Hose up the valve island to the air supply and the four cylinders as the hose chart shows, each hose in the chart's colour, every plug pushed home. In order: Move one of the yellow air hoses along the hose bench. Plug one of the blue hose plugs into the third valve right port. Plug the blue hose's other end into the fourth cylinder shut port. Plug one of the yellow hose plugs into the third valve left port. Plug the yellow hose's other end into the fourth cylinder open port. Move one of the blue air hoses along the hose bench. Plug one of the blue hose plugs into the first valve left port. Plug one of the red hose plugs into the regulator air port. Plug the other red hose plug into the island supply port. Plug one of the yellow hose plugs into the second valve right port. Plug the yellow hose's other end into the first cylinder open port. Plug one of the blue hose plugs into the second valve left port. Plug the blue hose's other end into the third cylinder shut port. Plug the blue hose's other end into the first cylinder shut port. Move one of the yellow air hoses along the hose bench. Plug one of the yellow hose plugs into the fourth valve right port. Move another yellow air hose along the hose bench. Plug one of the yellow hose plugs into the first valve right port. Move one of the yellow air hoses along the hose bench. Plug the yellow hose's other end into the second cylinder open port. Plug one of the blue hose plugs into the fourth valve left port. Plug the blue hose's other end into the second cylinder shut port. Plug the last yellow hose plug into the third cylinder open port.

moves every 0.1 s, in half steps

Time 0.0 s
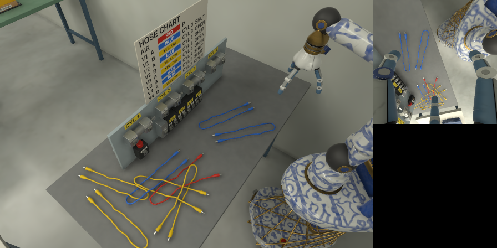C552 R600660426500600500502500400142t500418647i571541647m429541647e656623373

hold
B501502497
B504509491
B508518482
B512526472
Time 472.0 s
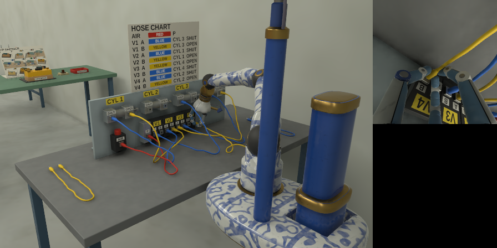C519 R515645669478594526435506424010t500484647i509507646m491507645e579571590

Rt500534477i465478465m535478465
Rm530478468
Rt500529482i472482475m525481476
Rt500528483i474483476m524482478
Rt500527483i474483477
Rt500525485i477484480m521483481
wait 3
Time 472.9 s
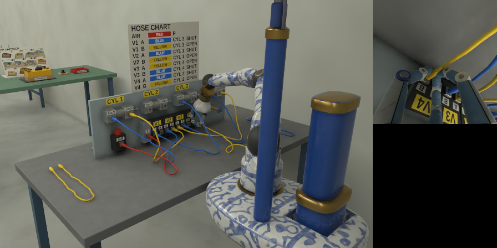C519 R515645669478594526435506424006t500484646i507506644m496507643e579571590

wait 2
R496500503
R493500507
R490500510t500528483i473482476m524482478
R488500512t500531480i470481471m527480473
R487498515t500533477i467479467m529478469
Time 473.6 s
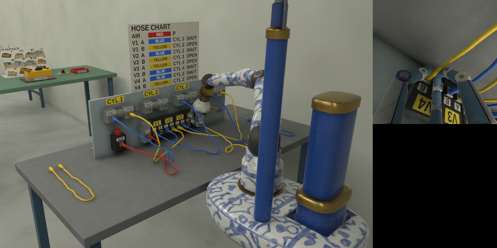C519 R514645670478594526435506424006t500485646i508506645m497507643e577573591

R487498515
hold
R489498508
R494498503
R498498498
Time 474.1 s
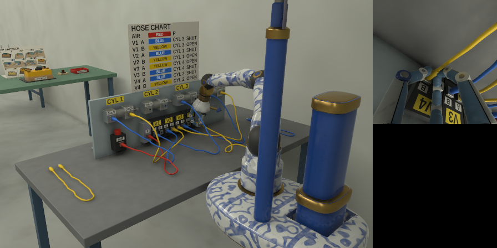C519 R514645670478594526435506424006t500485646i508506645m497507643e577573591

R500498498
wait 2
Rt500530480i470481472m526481474
Rt500517490i484489487m512489489
Rt500500498i504500499m493501501
Rt500494500i511504502m485505503
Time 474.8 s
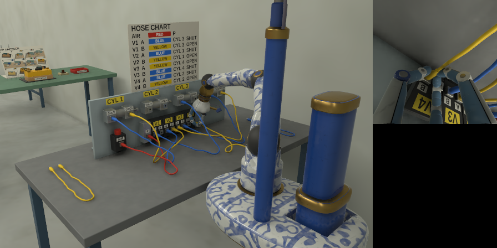C519 R514645670478594526435506424010t500482646i509507644m494508643e577572591

Rt500494501i513505503m484505504
Rt500495501i512505503m486503504
Rt500498500i504502501m488503503
Ri499500500m489503503
Rt500501500i498499500m490504503
Rm490505503
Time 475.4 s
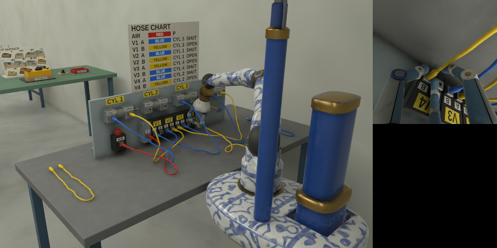C519 R514644670478594526435506424026t500478646i519511647m483509645e578572591

R498496500m490505503
R500490498m489505504
R501482496
R503476493m491504503
R505472493
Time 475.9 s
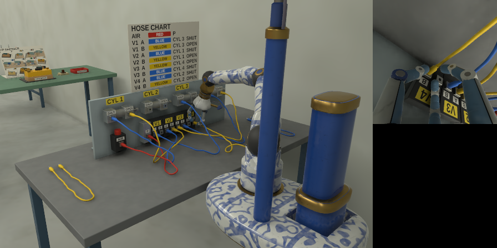C519 R514640669478594526436506424032t500478647i519511647m475514649e578570590

R507472493m496501500
R507478493498500500500m501499499
R505486495m506497498
R502492500m507497498
R500496500
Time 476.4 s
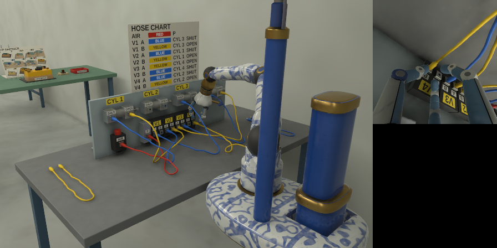C519 R516636668478594526435505424029t500478647i519511647m479512647e580568588

Rm503499499
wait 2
R503496495t500496500i503502500m497502500
R508492490
R515486483498500498500
R521478474495500497500e515472481
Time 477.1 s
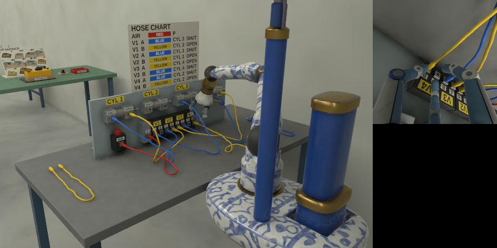C519 R517634666478594525435505424035t500474647i522513647m478513647e581566587

R533470459493500493500e517462472
R543464447490500490500
R549458436483500487500
R552456429479500484500
R544458422478502482500
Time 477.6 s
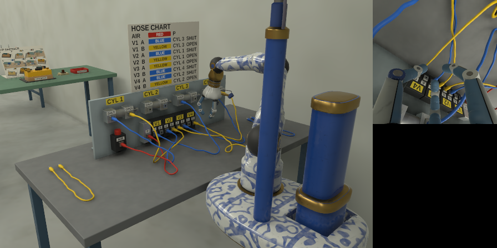C519 R529624651488598515435503424036t500474647i522513647m477513647e587555578

R533464414478504482500
R513472406481506485500
R493478400484510489500
R469486392488514492500e484450448
R452494387493518495500e477448443
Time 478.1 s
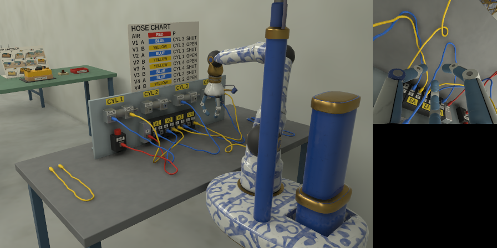C519 R531617624500600502429501429036t500474647i522513647m477513647e586542565

R441496383496520499500e473452442
R437498384496520501500e471456442
R433500382498520500500e464458442
R431502385498522500500e459464445
R427508392498522500500e453472456
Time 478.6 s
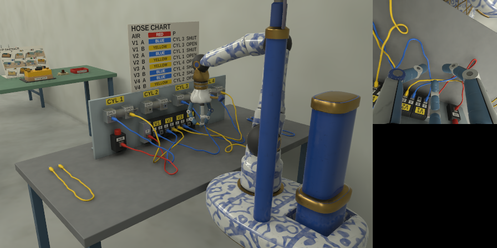C519 R514617593501600501417501444036t500474647i522513647m477513647e577530548

R419514397496520501500e447482469
R411518407496520503500e445492488
R404524414498520502500
R397530420498520502500
R394534426498520502500
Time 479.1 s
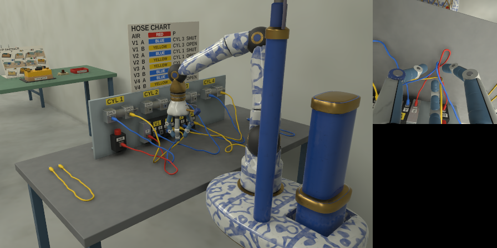C519 R489623568501600501408501461036t500474647i522513647m477513647e560528547

R393536429498522502500
R396538432498520502500
R407542438500516502500e416550551
R421548446500514502500e423562557
R439554457500510502500e434562549
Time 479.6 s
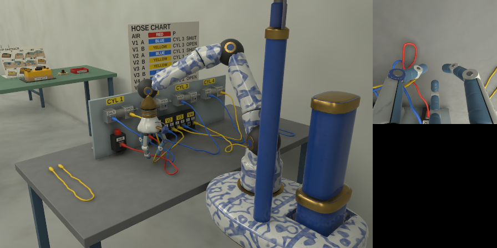C519 R464635551501600500403501477036t500474647i522513647m477513647e537541560

R453558464500506502500e443570554
R469552475e462570556
R481544487499502504500e477564549
R488532492e486550535
R495520495e492534522
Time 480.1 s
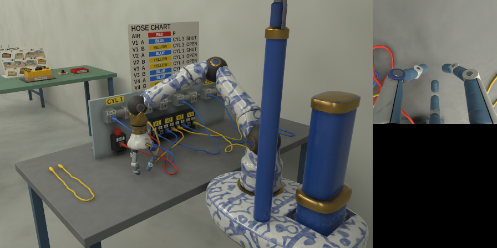C519 R456647545500600500402500481036t500474647i522513647m477513647e527558573

R497510496e496516511
Re499504504
hold
hold
hold
B500505500
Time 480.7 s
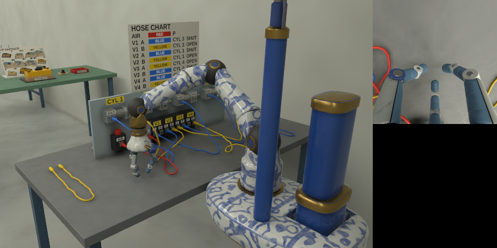C519 R455649545500600500402500481036t500474647i522513647m477513647e527560574

B500513500
B500522500
B500531500
B500538500
B500543500
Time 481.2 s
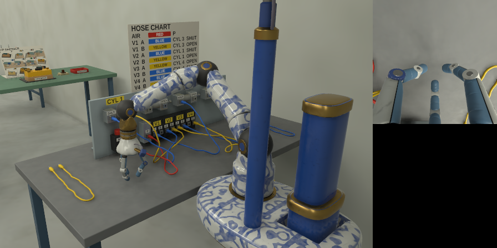C519 R445649536500600500402500481036t500474647i522513647m477513647e516560565

B500546500
B500548500
B500548500
B500545500
B500542500
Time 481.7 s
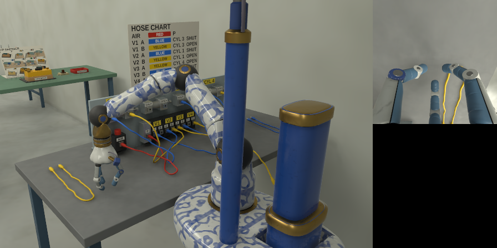C519 R426649519500600500402500481036t500474647i522513647m477513647e497560549

B500536500
B500528500
B500520500
B500510500
hold
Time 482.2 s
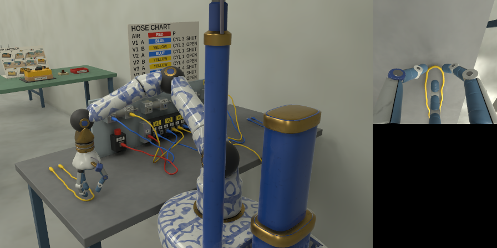C519 R415649510500600500402500481036t500474647i522513647m477513647e487560540

hold
hold
Rt500501500i499499500
R500506500t500505500i495497500m504497500
R500514500t500505500e496516509
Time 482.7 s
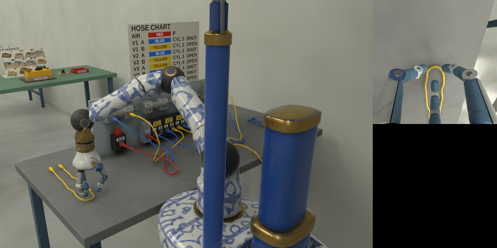C519 R416649510500600500402500481033t500476647i521512647m478513647e487560540

R500522498t500505500i495497500m504497500e493528516
R500528500t500504500m505498500e491534518
R500528500t500507497i491495495m509495496e490530514
R500522500t500501500i499499500m502499500e494524511
R500516498m500500501e495518507
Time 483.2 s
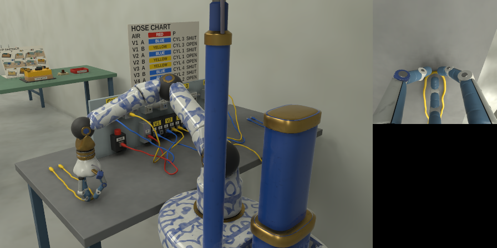C519 R416656510500600500402500481014t500484645i512507645m487508645e485567544

R500510500i503502502e497512505
Re498506502
hold
Ri501501500
Rm499500500
Rt500502500i498499500m502499500
R500506500t500504500i496498500m504498500
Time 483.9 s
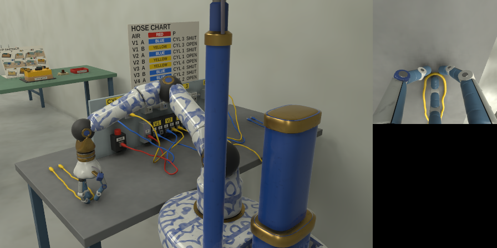C519 R416657510500600500402500481017t500483646i514508646m486508646e485569545

R500508500t500504500
R500510500t500504500i496498500m504498500
Rt500504500i496498500m503498500
R500510500t500504501i497498501m503498501
Rt500503501i497498501m503498501
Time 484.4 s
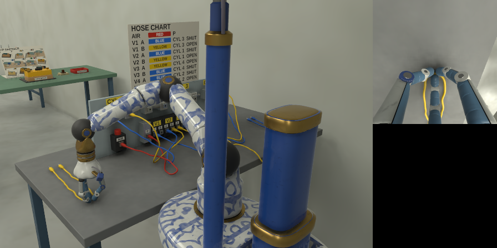C519 R416657510500600500402500481005t500490646i509505647m490505646e485569545

R500512500t500504500i496498500m504498500
Rt500505500i495497500m505498500
Rt500506500m505498500e497512505
Rt500506499i494497499m506497499
Rt500501499i497498499m507496499
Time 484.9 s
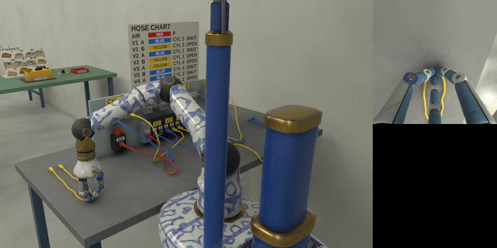C519 R416657510499600500402499481002t500491648i508504648m492504648e485569545

Rt500508496i491495495m509495495
Rt500518490i480489486m520489486
Rt500526484i470484476m529484476
R500508500t500528481i470483473m532482472
R502500500t500526483
R502492500i471484474m531483473
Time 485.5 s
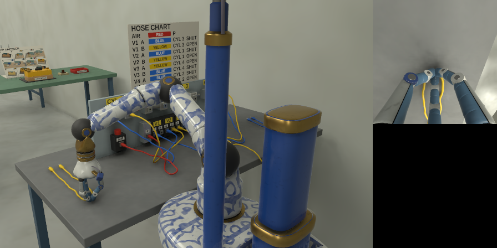C519 R416657510500600500402500481000t500494647i505502646m493503647e485569545

R500484500
R500486500
Rm531482473
hold
hold
hold
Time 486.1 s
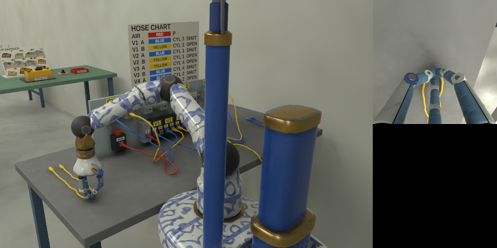C519 R416654510500600500402500481000t500495647i505503647m493504647e486568545

hold
R498500500
hold
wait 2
R506500497
R515500491
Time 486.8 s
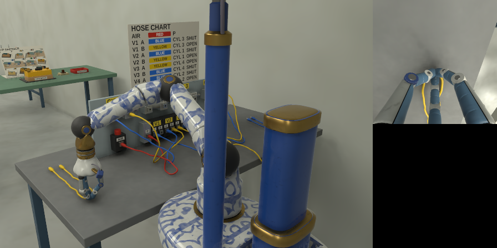C519 R416655510500600500402500481000t500495647i505503647m493504647e486568545

R528500487
R539502482
R549504479
R556502475
R562502472
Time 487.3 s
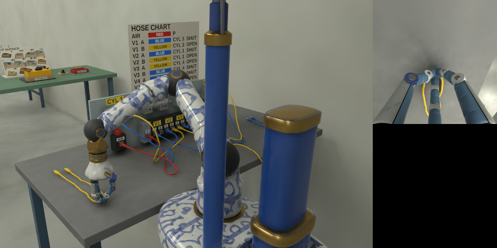C519 R429655504499600500402499481000t500495647i505503647m493504647e492564545

R562502474
R553502478e523490504
R543502480
R532502486
R519500490
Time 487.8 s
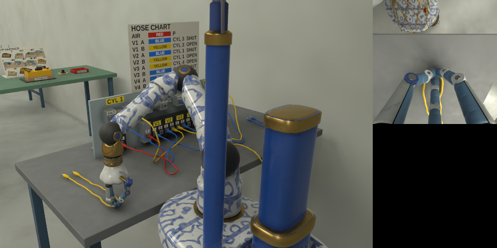C519 R441656498499600500402499481000t500495647i505503647m493504647e498560545

R509500496
hold
hold
hold
R500504500t500520486i475485478m527484477
R500506500t500500495i494496492m508495491
